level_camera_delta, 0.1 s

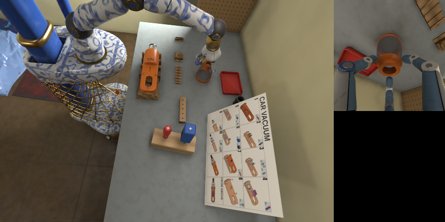R 281 694 623, 19 97 16, -20 -12 97, 65, tips 0 -40 146, 35 21 146, -35 20 146. Base. Camera 1582, 8 90 44, 100 -8 0

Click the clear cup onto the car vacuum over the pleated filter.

R501502501500500500501t500500500i500499500m500500500 B500500500
